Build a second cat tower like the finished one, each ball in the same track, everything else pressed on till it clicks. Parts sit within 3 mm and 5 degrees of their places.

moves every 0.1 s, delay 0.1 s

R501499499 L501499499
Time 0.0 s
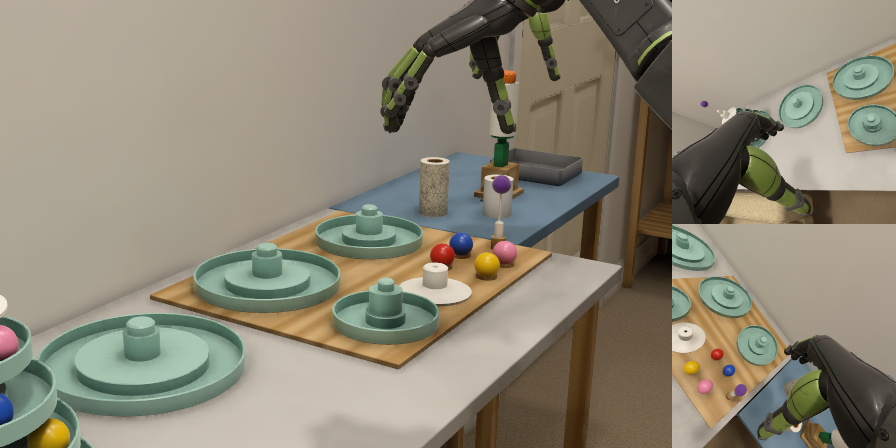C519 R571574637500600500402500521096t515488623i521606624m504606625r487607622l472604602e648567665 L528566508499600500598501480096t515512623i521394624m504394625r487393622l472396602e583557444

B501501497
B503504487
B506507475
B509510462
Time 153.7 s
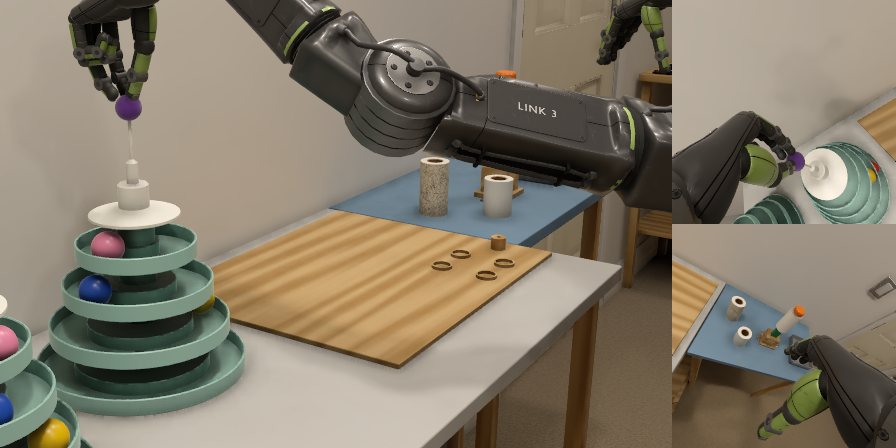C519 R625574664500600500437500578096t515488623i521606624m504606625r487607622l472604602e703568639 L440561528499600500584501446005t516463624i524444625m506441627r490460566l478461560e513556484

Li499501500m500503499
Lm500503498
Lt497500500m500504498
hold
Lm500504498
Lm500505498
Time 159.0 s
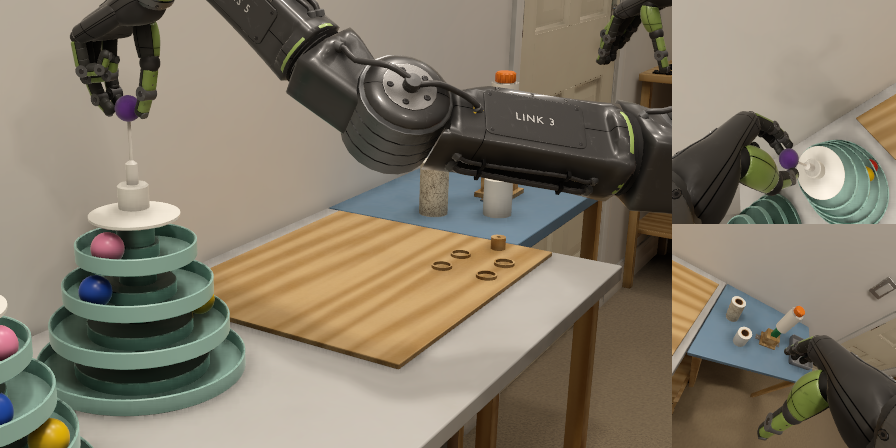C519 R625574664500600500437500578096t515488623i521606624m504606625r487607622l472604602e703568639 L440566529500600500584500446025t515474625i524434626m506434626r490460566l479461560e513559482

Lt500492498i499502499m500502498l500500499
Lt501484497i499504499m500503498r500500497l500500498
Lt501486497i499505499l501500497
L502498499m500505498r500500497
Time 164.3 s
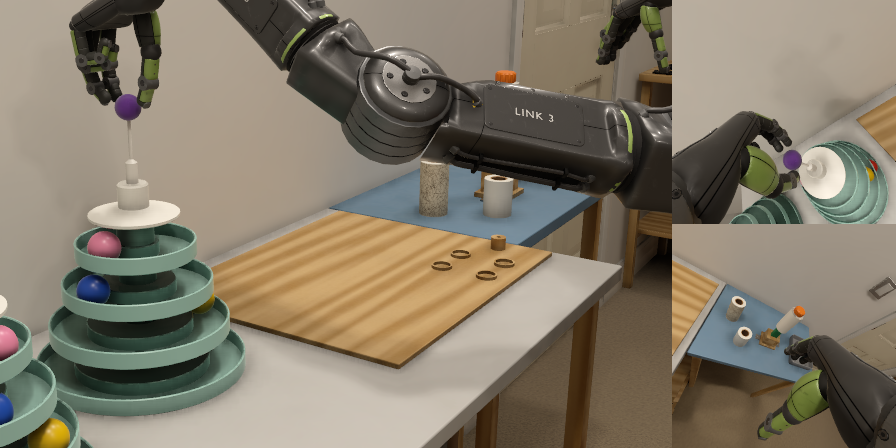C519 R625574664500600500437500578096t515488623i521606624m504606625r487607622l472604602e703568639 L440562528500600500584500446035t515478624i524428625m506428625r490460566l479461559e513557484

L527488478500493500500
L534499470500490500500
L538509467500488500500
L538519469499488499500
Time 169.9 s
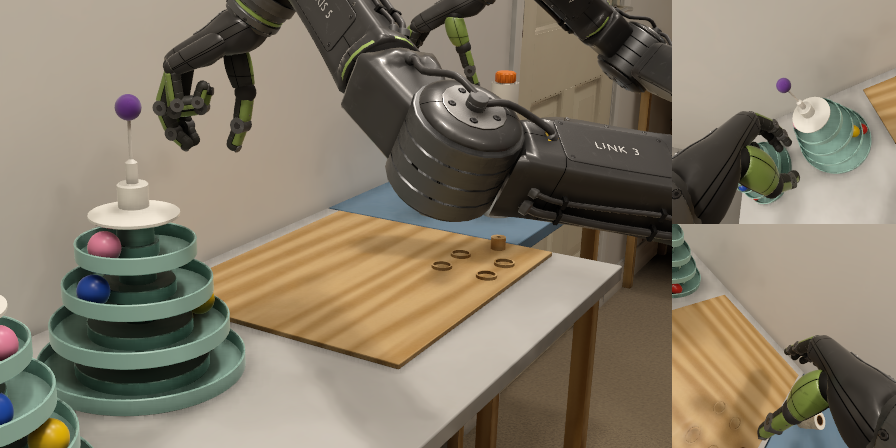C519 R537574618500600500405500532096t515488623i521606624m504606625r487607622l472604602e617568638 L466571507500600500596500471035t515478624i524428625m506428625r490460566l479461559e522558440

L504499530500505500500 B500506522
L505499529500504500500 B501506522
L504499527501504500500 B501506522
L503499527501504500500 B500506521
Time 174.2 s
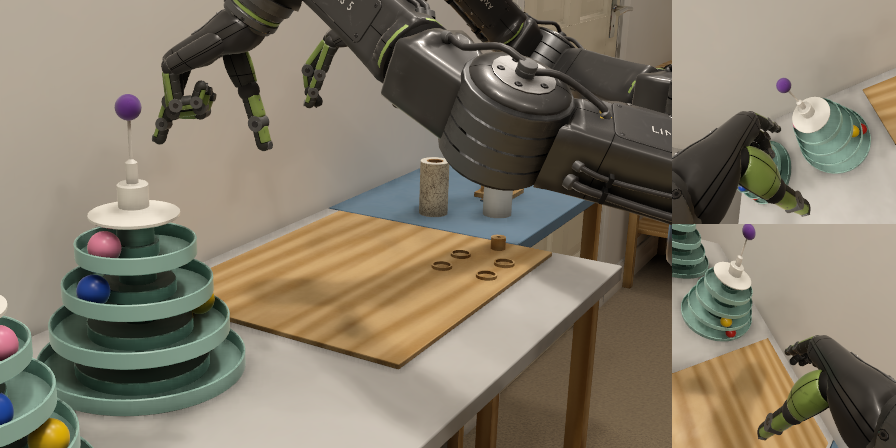C519 R507574580500600500400500505092t515488623i519606624m504585623r487595623l472600605e577568620 L466571507500600500596499471072t515512623i515394624m506456575r490460566l479461559e533553444

Rm501471460r502457447l506445457
Rr502485460l504473453
Rm501497492r501498486l501496471
Rm501500494r500500498l500501491
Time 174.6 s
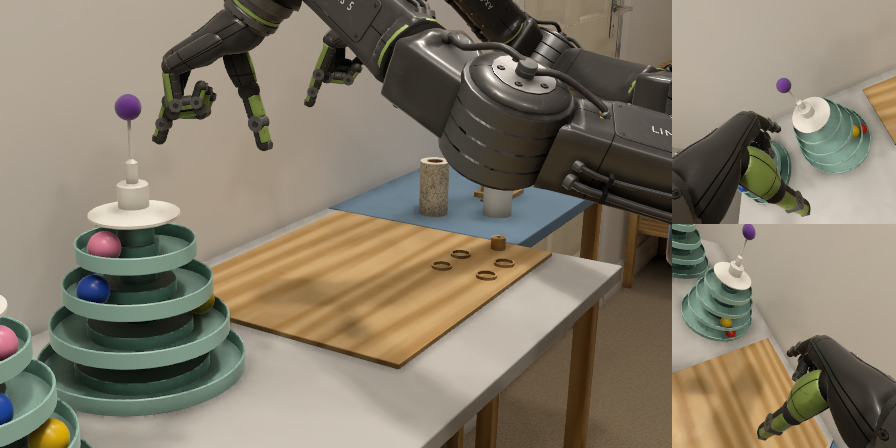C519 R507574580500600500400500505072t515488623i515605624m506544579r490540570l478538565e577568620 L466571507500600500596499471072t515512623i515394624m506456575r490460566l479461559e533553444

Rr500500497l501500497
Rm500501497r500500498
Rr500500498l500500499
Rr500500499
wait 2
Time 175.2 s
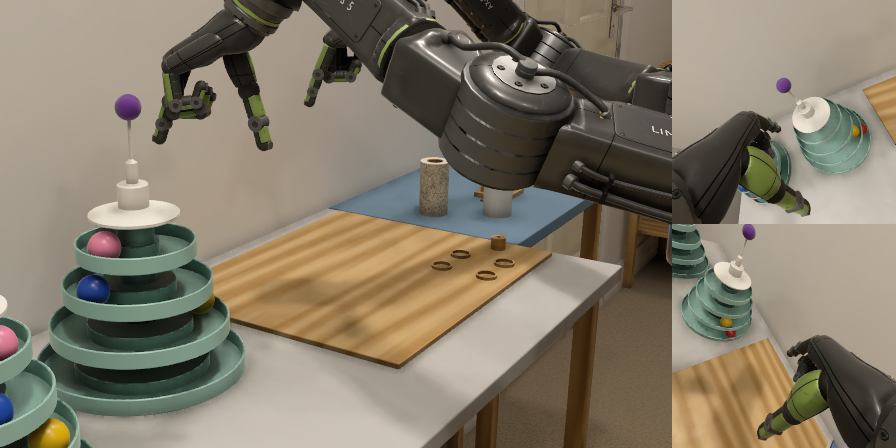C519 R507574580500600500400500505072t515488623i515605624m506544574r490540567l479539560e577568620 L466571507500600500596499471072t515512623i515394624m506456575r490460566l479461559e533553444

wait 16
R499499498t500501501i500498501 L501500499t500498501i500503501
R490503496499500500500t500505502i500490502 L497503497501499500500t500490502i500510502
R480507493498500501500 L493507495502498500500
R473509490498500501500t500504501 L490511493503498501500t501494501i500507501
R469510489497500501500t500505500i500496500 L489512493504498501500t500498500i499504500
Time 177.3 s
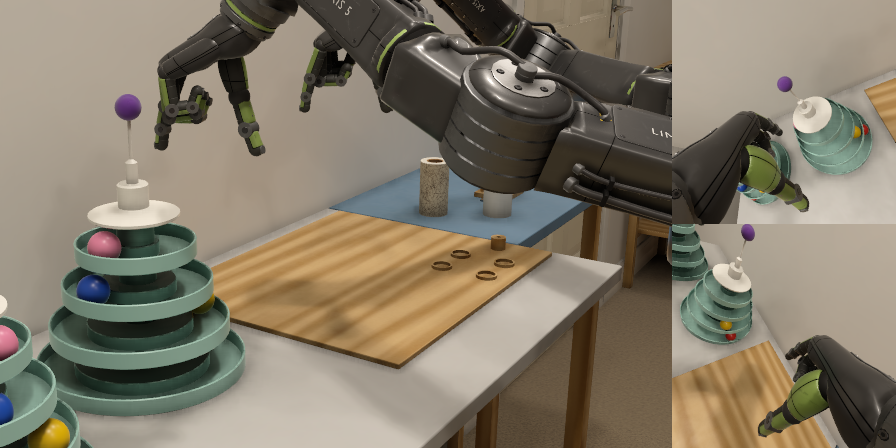C519 R502576579500600498400500505064t515492624i515597626m506544574r490540567l479539560e575569619 L464572507501600501596500472061t515506624i515403626m506456575r490460566l479461559e532554444

R467511488496500502500t500505500i500496500 L489513493504497501500i500504500
R467512488496500502500 L489514493504497501500
R466513488497500502500t500505500i500497500 L488514493504497501500t500499499i500503500
R465514487496500502500t500505500i500497500 L488515493505497501500t500497500i500504500
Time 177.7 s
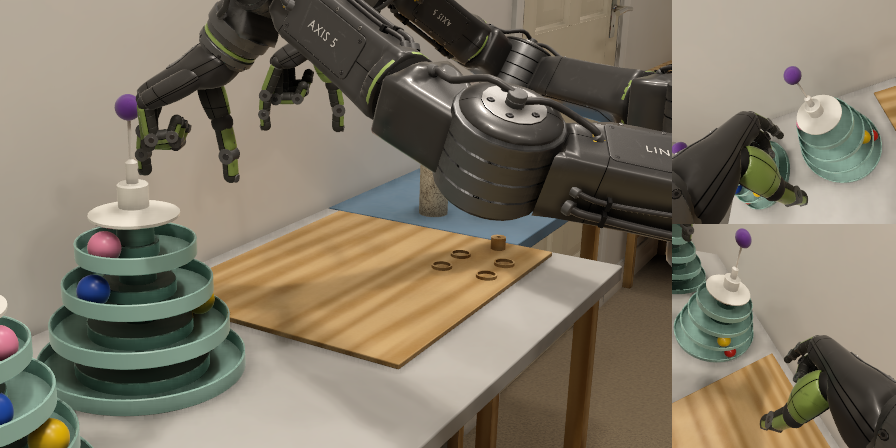C519 R487581574498600493400499505056t515497624i515592626m506544574r490540567l479539560e566571613 L458579504499600507597502476056t515503625i515408626m506456575r490460566l479461559e531559442

R464514487496500502500t500505500i500497500 L488516494505496501500t500496500
R465515487496500502500t500504500i500497500 L488516495505496501500t500496500i500504500
R467515487495500503500t500504500i500497500 L488516495505496501500t500496500i500504500
R468515487495500503500t500504500i500497500 L488516495505496501500t500496500
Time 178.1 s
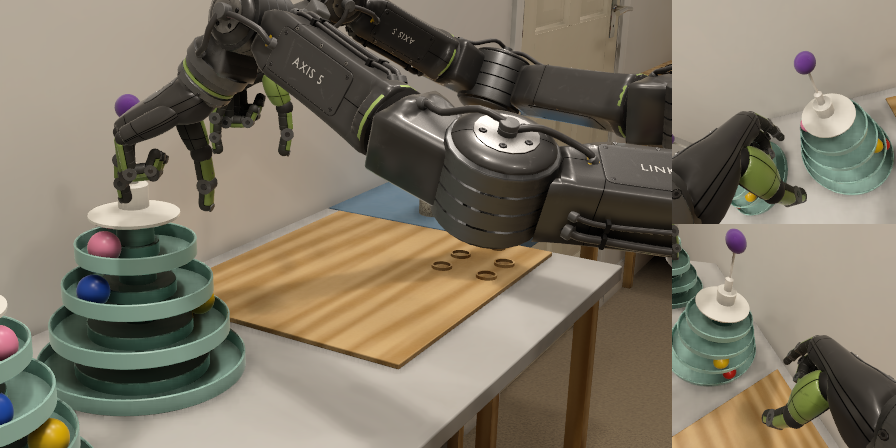C519 R471588569497599487400497505048t515503624i515589626m506544574r490540567l479539560e557573606 L452586502498599514598505481050t515499625i515412626m506456575r490460566l479461559e530564440

R470514488495500502500t500504500i500497500 L489516496506496501500t500496500i500504500
R472514488495500502500t500504500i500496500 L489516497506496501500t500496500i500504500
R475514488495500503500t500504500 L490516497505496501500t500496500i500504500
R478514489496500503500t500504500i500496500 L492515498505497501500t500496500i500504500
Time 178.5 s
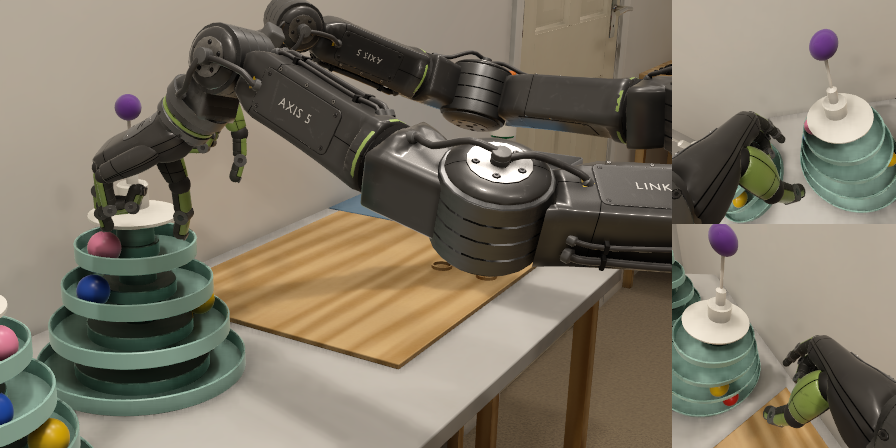C519 R456595563494597479400495505042t515508624i515585626m506544574r490540567l479539560e550576597 L446594501496598522599507488043t515495625i515417626m506456575r490460566l479461559e530570439

R481513490496501502500t500504500i500496500 L493514499505497501500i500504500
R483513490495501502500t500504500i500496500 L493513499505496501500t500497500i500505500
R485512491495500502500i500495500 L494513501505496501500t500497500i500505500
R487511492496500502500t500503500i500495500 L494512501505496501500t500496500i500506500
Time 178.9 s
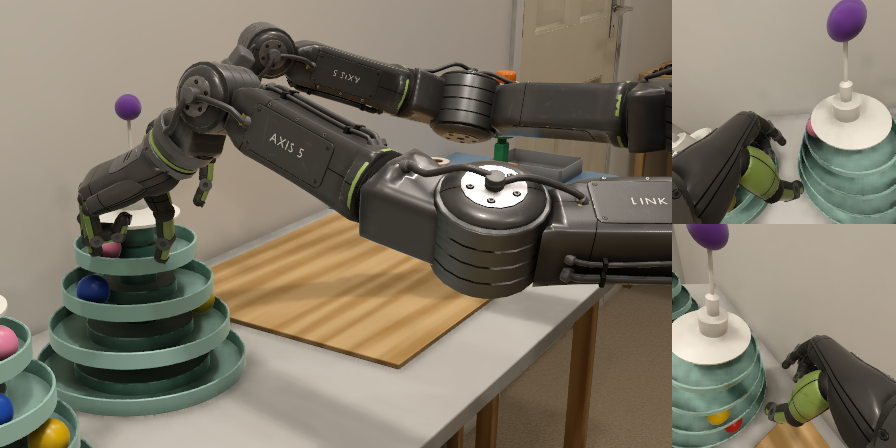C519 R447601559491595472400492506035t515512624i515580626m506544574r490540567l479539560e546579590 L442601502493596529599509493037t515491625i515422626m506456574r490460566l479461559e530574440

R490511493496500502500t500504500i500494500 L495511501504497501500t500496500i500506500
R493510493496500502500t500504500i500494500 L497510502504497501500t500496500i500506500
R495508494497500502500t500504500i500494500 L498509503504497501500t500496500i500506500e500503502
R496507495497500501500t500504500i500494500 L499508502504497501500t500495500i500506500e499504502
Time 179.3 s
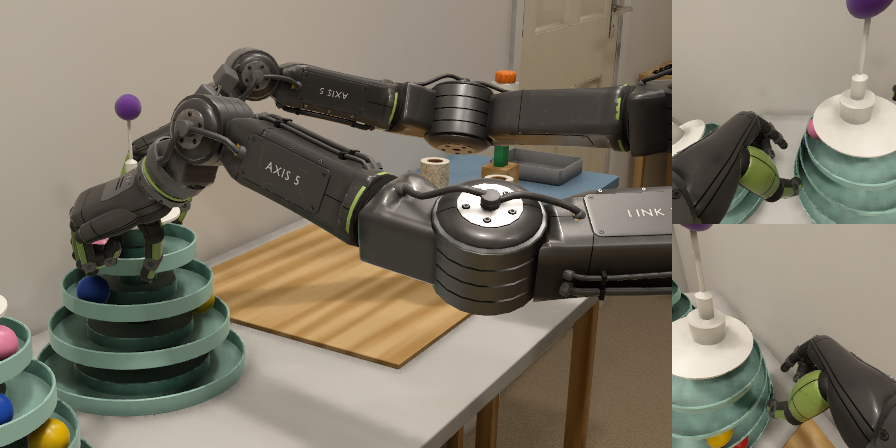C519 R441607556489593465401490506027t515516624i515573626m506544574r490540567l479539560e543581586 L439606503491593534599510499029t515486625i515429626m506457574r490460566l479461559e530578440

R497507495497500501500t500504500i500494500 L498506501503498501500t500495500i500506500e501505503
R499505495498500501500t500505500i500494500 L499506501503498500500t500495500i500506500
R500502498499500501500t500505500i500494500 Lt500495500i500507500
Rt499505500i500493500 Lt500494500i500507500
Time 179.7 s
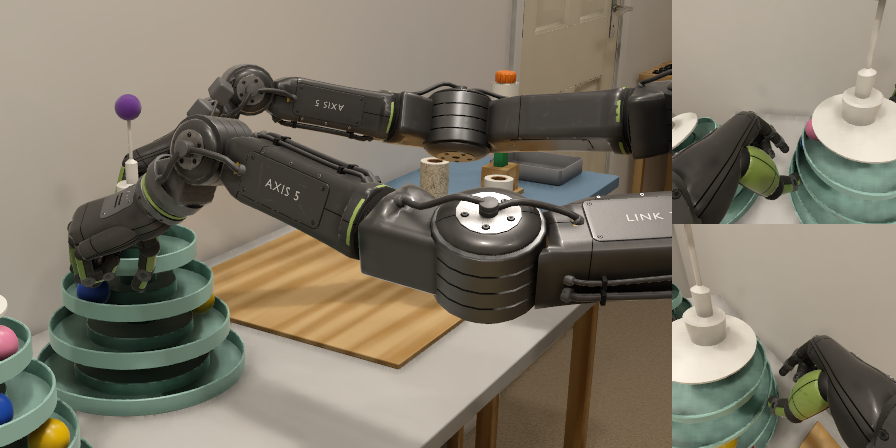C519 R439610554488592462401489506019t516521625i516566626m506544574r490540567l479539560e543584584 L438610504489591539599511503020t515481625i516436626m506456574r490460566l479461559e530580441

Rt499505500i500493500 Lt500494500i501507500
Rt500505500i501493500 Lt500494500i501507500
Rt500505500i501493500 L501499499t500494500i501507500
Rt500506500i501493500 Lt500494500i501506499
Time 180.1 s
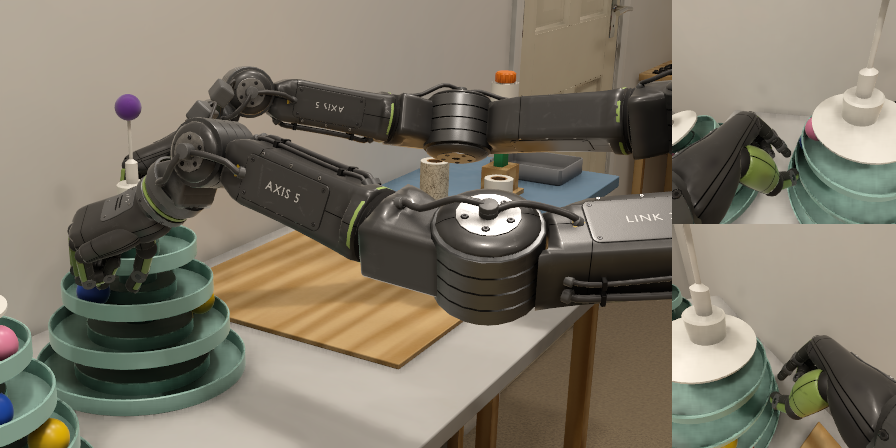C519 R439610554487591461401489506009t515527625i516558626m506544574r490540567l479539560e543584584 L438610504489591539599511504009t515474625i516444626m506456574r490460566l479461559e530580441

R502498499t500505500i501494499 Lt500494500i500504499
R503497498t500506500i500496499 Lt500494500
Rt500506500 Lt500494499
Rt500506500 Lt500494499
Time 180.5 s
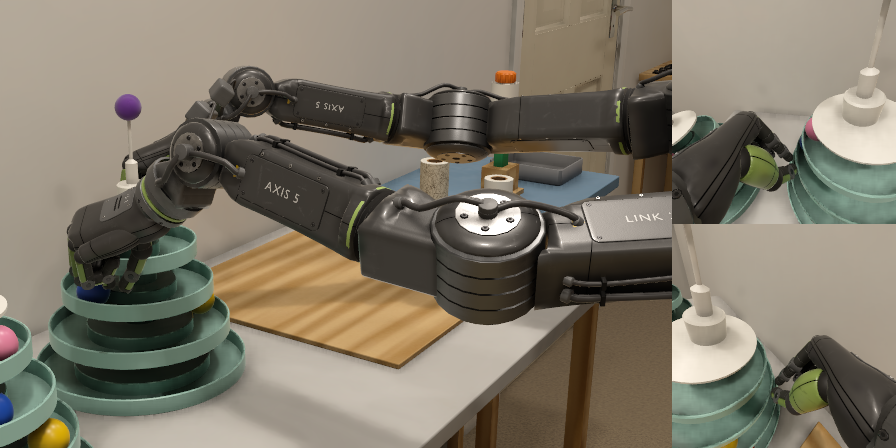C519 R439610554487591461401489506000t515533625i517550625m506544574r490540567l479539560e543584584 L438610504489591539599511504000t515467625i517450625m506456574r490460566l479461559e530580441

Rt500506500 Lt500494500
Rt500506500
R502499498t500506498i501495498r500501499 L502499500t500496500
R502500496t502519492i504481492m500500498r500500498l500501498 L503500502i501503499
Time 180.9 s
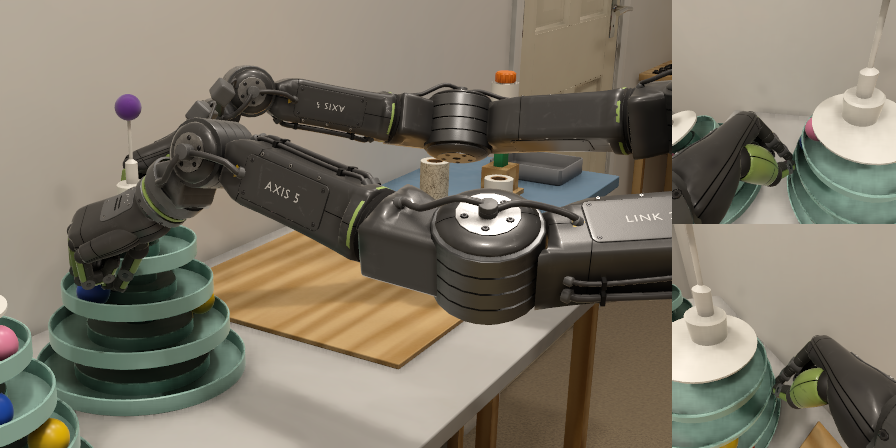C519 R439610554487591461401489506000t515539625i517551626m506544574r490540567l479539560e543584584 L438610504489591539599511504000t515462625i517449626m506456574r490460566l479461559e530580441

R502501495t502515494i503484494m500500497r500500497l501500497 L504502503t500495498i501506498m500500498r500500498l500500499
R502501495t501506498i501494498m500500497r500500497l501501497 L504503503t500495498m500500497r500500497l500499498
R502501495t501503499i501497499m500500497r500500497l501501497 L504502503m500500497r500500497l501500497
R501501495t500502499i500499500m500500497r500500497l500500498 L504502503m500500497r500500497l501500497
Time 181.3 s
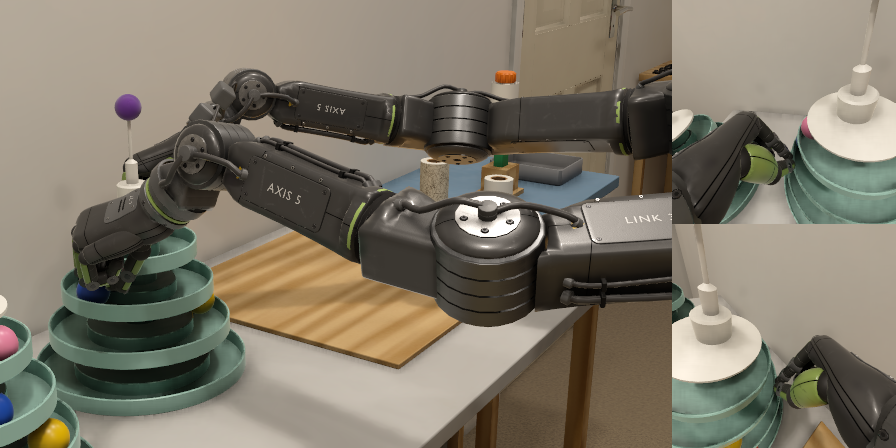C519 R440611553487591461401489506000t515540624i517550625m506544572r490540564l479539557e543584584 L439611506489591539599511504000t515460624i517449625m506456573r490460565l478461558e530581441

R501501495t500502499i500501500m500500498r500501498 L503503503m500500497l500499498
R502502496t500504498i500499499m500500501r500501500l500500501 L502503502r500499498
R502503496t501505498i501497498m500500501l500500501 L501503502t500496499i501504499
R501503496i501496499m500500499r500501500 L501503502m500500499
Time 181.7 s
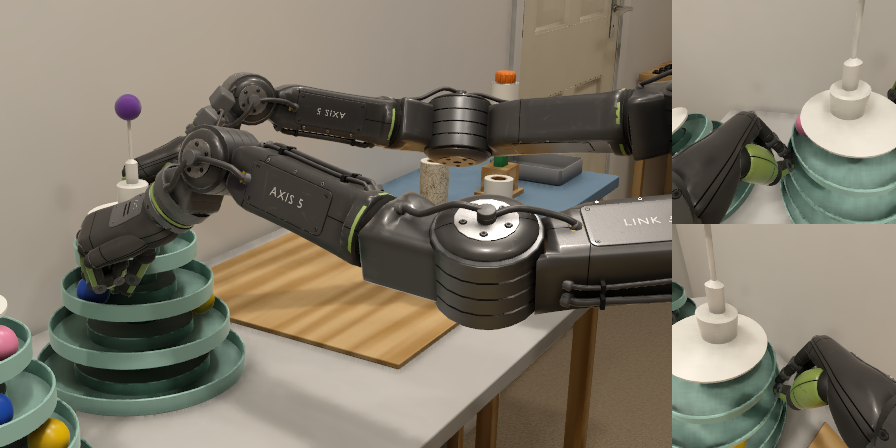C519 R440612551487591461401489506000t515539624i517551625m506544569r490541561l479540555e543585584 L440613508489591539599511503000t515460624i517449625m506456569r490460562l478460555e530582442

R501503495r500500499l500500499 L502503502
R502504496 L502504501
R502504496 L502504502
R501503497 L501504501
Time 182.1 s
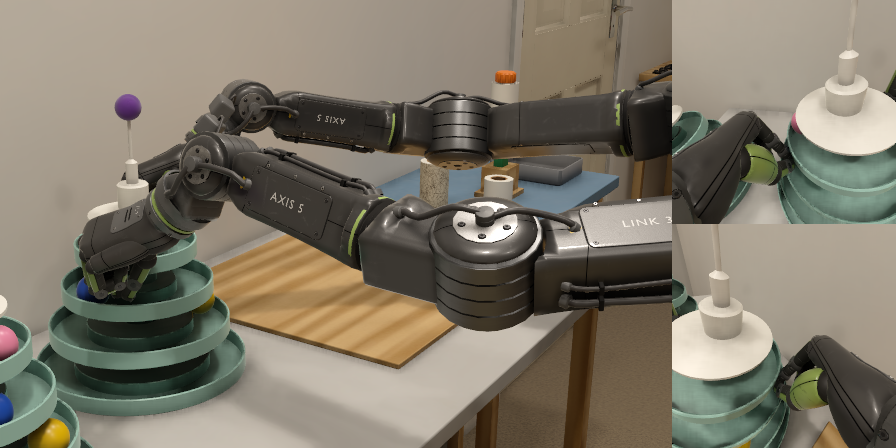C519 R440614549487591461401489506000t515540624i518551626m506544568r490541561l478540555e543586583 L440615509489591539599511503000t515461624i517449625m506456568r490459561l478460555e530582443

R501503497 L501504501l501500499
R502504497 L501504501
R502504496 L502504502500500501500t500496498
R501503497i500497499 L502503501
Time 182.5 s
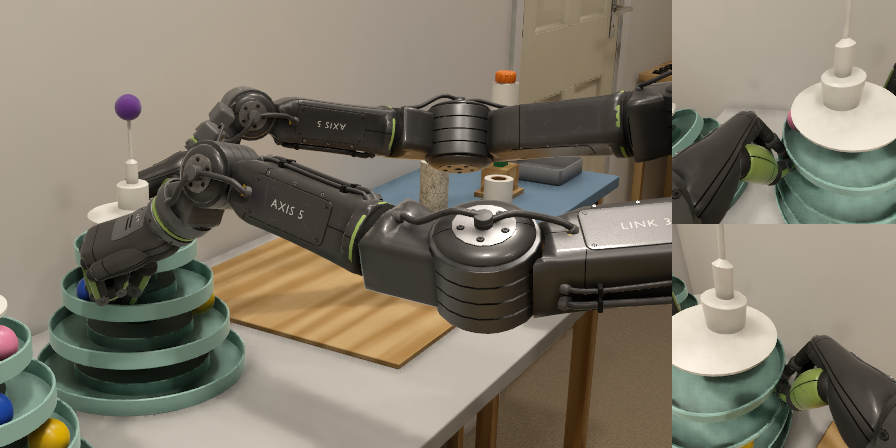C519 R439616548487591461401489506000t515540624i518551626m506544568r490541561l478540555e543587583 L440617510489591539599511504000t515461624i517449625m506456568r490459561l479460555e531583444

R501503497 L502503500
R502502497 L501502500
R502499499t501509497i502491496 L501498499t500496499i500503499
R501498499t502519492i504478489
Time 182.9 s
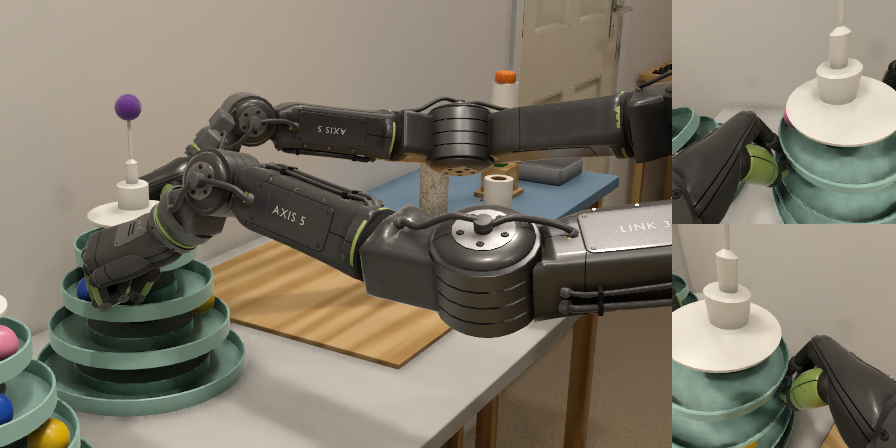C519 R440618548487591461401488506000t514541623i517552626m506544568r490541561l478540555e543588583 L440619511488591539599511503000t515461624i517450625m506456568r490459561l479460555e531584445

Rt501513495i502484493 L501498499
Rt501507497i501492496 Li501503499
Rt502506497i502495498m500500501r500500501l501500501 Lt500496499
Rt502507497
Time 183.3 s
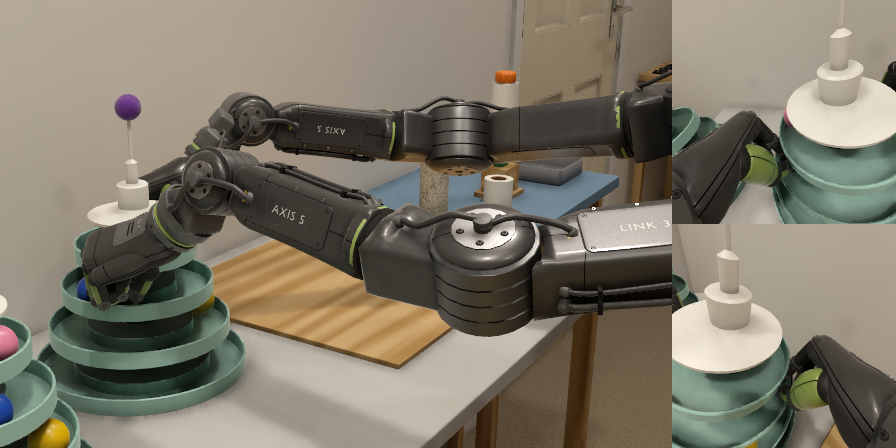C519 R439618548487591461401489506000t513541623i517550625m506544568r490541561l478540555e543588583 L440618511488591539599511504000t515461624i517450625m506456568r490459561l479460555e531584445

Rt501505498i501496499m500500499r499501499l500501499 Li500501499
Rt501501500i499500500m500500498 Lt500496499l500500501
Ri499499500 Li500500499m500500501r500500501
Rm500500499 Lt500496499i500499500m500500502l500501502
Rt500501499m500500501 Lt500496498
Rm500500501l501499500 Lr500500501
hold
Rt501502499 Lt500495499i501500500
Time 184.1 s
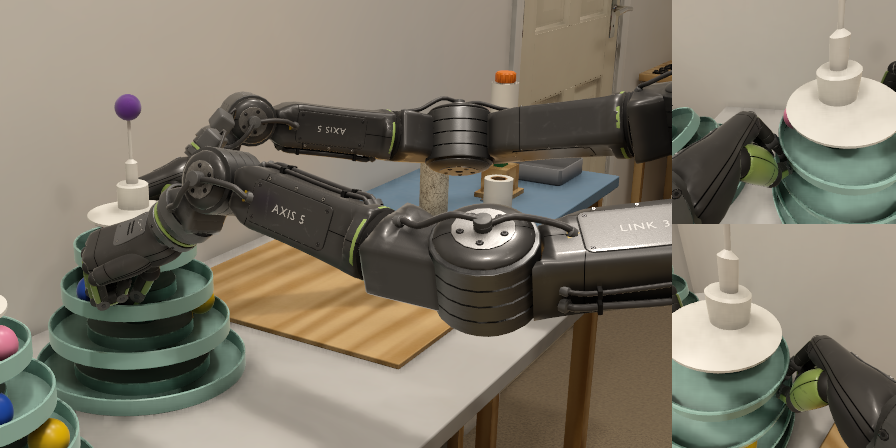C519 R439618548487591461401489506000t514539623i518551626m506544568r490542560l478540554e543588583 L440618511488591539599511503000t515462624i517451625m506456570r490459562l479461557e531584445

R501499499t503518492i504482491l500500501 Lm500500499r500500499l500500499
R501500499t503520492i504481490 L502500499l500499499
R502500498t503516494i504485493m500500498r500500498l500501499 L502501500
R502501498t502506498i502495498m500500497r500501497l501501498 L501501500t500497499i499499500
Rt502494501i501506502m500500507r500499506l501499505
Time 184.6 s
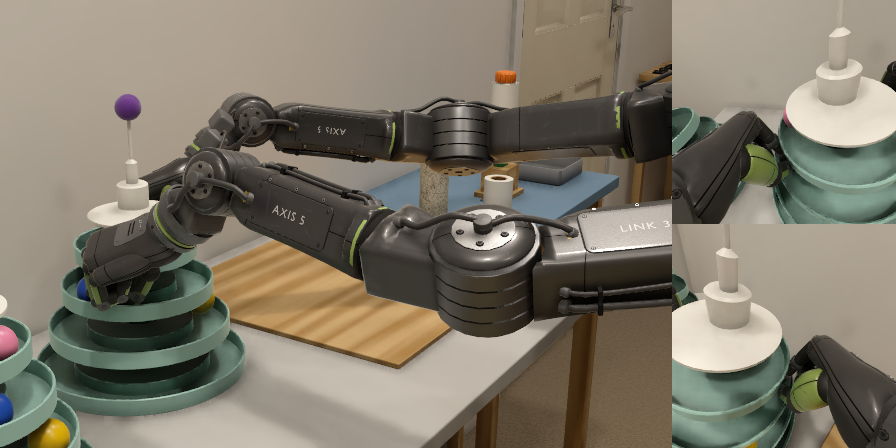C519 R439618548487591461401489506000t513542622i517549624m506544568r490542560l478540555e543588583 L440619511488591539599511504000t515462624i518451625m506456569r490459562l478460556e531584445

R501499499t501494501 L501499499t501493497i501503498
R501498499t501493501m500500507 Lt501487495i502509496m500500498r499499499l501500499
Rt500490501 Lt501485494i502511495m500500497r499500497l500499498
Rt501496500i500497498m500500499r500500499l500500499 Lt501485494i501510495r500500497
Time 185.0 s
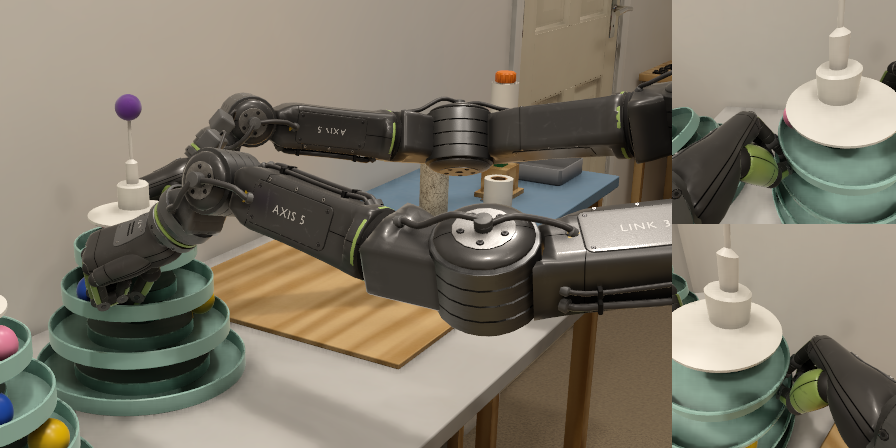C519 R439618548487591461401489506000t514538622i518555626m506544574r490541566l479539559e543588583 L440619511488591539599511503000t515462624i519452625m506456569r490459561l479460556e531584445

Rt501498500i500496498m500500497r500500497l500500497 Lt501486494i500508495m500500497r500499497l500499498
Rt501501501i500496499 Lm500500497r500499497l500499498
Rt501507499i501493498m500500497r500500497 Lt501497498i497500499l500499498
Rt501508498i501492497l501501499 Lt501503500i496496501m500499498r500499498l500500498
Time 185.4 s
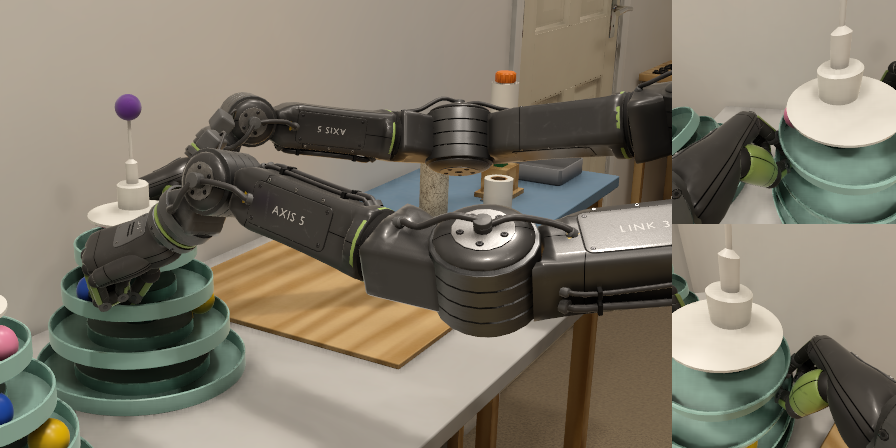C519 R440618548487591461401489506000t515535622i518552625m506544572r490541563l478539557e543588583 L440619511488591539599511504000t513457622i522453624m506456565r490458558l478458553e531584445

Rt501509498i501492497 Li497497501m500499501r500500501l501501500
Rm500500498r500501499l500501499 Lm500500503r500500502l501501502
Rt500499501i499502501m500500497r500500497l500500498 Lr500501503l501501503
Rm500500497r500501497l500500498 Lt501506502i499495501m500501506r500501505l501502505
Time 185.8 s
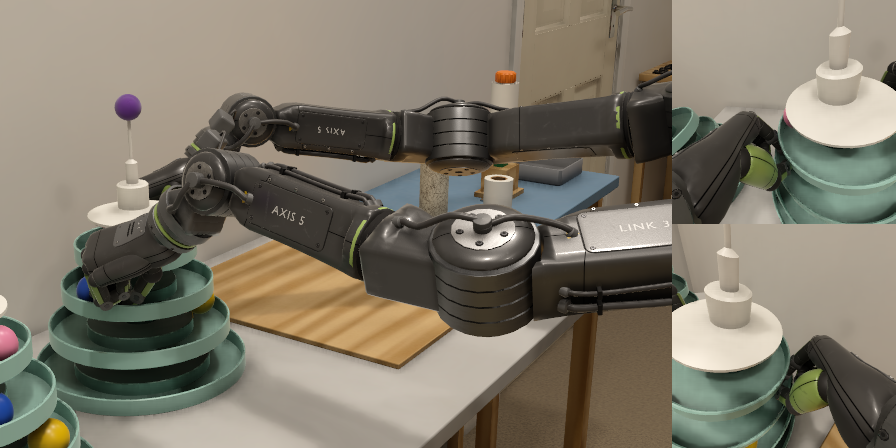C519 R439618548487591461401489506000t515539622i519549624m506544570r490541562l479540556e543588583 L440619511488591539599511503000t513460622i519449625m506456565r490458558l478459552e531584445

R501499499t500498500i499501500r500500499 Li499496501m500500508r500502508l500502506
R501500499t500501500i500497499m500500501 L501500499t501504502i499498501m500500507
R501500499t500502499i500496498m500500502r500500502l501500501 L501501499i499501500l500500503
R501501499m500500503r500500502l501500502 Lt500499501i499502500
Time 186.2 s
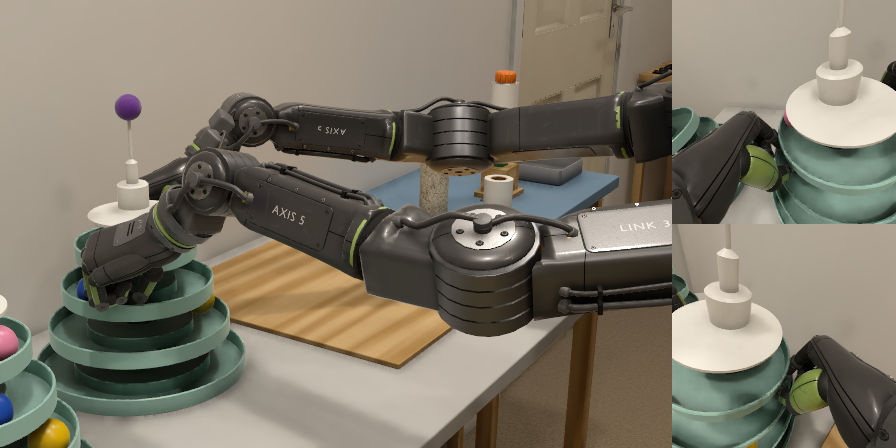C519 R439618548487591461401489506000t515537623i517550625m506544567r490541560l478540554e543588583 L439619511488591539599512503000t514465623i518445626m506456573r490460565l478461559e531584445

Rt500501500i500498499 L501503499t501499501i500502500
Rm500500501 Lt501501500i500502499
R500502499t500499500i500500501m500500499r500500499l500500499 L500504499t501493498i501509497m500500498r500499498l500500499
Rt501502500i501497499m500500499r500500499l500500499 Lt502487495i502515494m500500497r500500497l501500497
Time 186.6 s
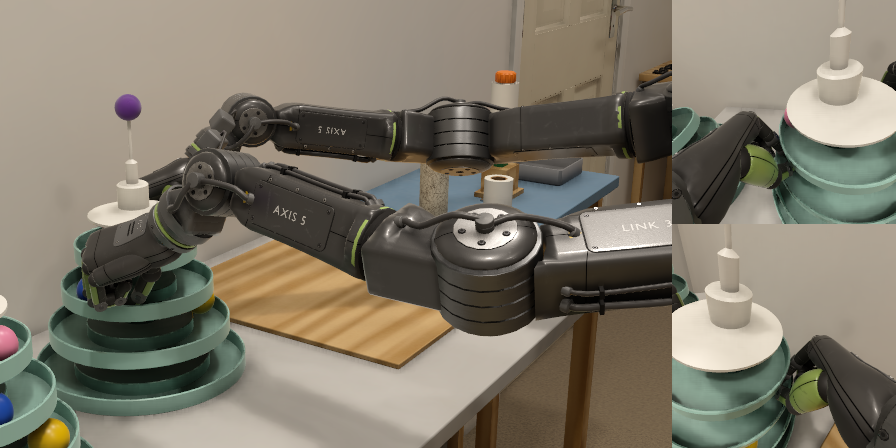C519 R440618548487591461401489506000t515538623i517550624m506544570r490541562l479540556e543588582 L440619510488591539599512503000t515464624i517447626m506456574r490460566l479461560e531584445

Ri501496498m500500501r500500501l500499500 Lt501485495i502515494m500500497r500500497
Rm500500501 Lt501487495i502512494m500500497r500500497l501499497
Rl500500501 Lt500493497i500506497m500500497r500500497l501500497
Rm500500501 L501503499t499500500i498499500m500500497r500500497l500500498
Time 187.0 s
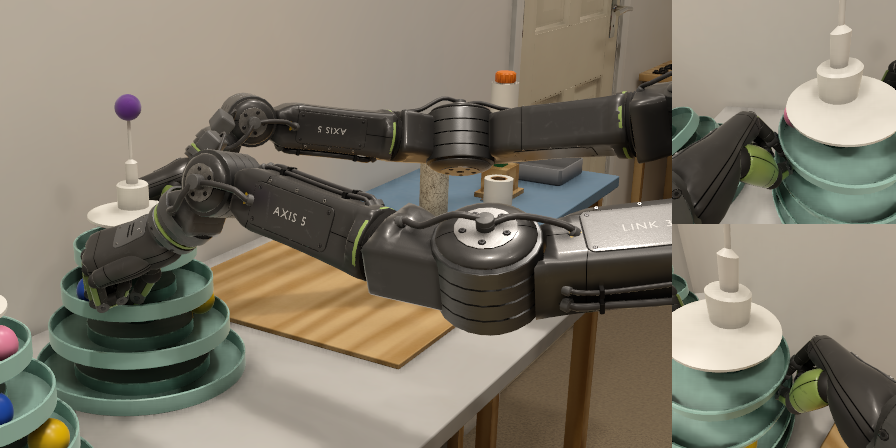C519 R439618548487591461401488506000t515538623i518550624m506544570r490541562l478539556e543588582 L439619511488591539599511503000t515461623i520453624m506456571r490460563l479461557e531585446

R500504499 L501504499t499500500m500500497r500500497l500500498
R501505499t500503499l501500501 L501505499m500500497r500499498l500499499
R501506499 L501506499t500494498i500508497m500500499l500499499
R500507499 L500507499t501489496i502513494m500500498r500499499l500499499
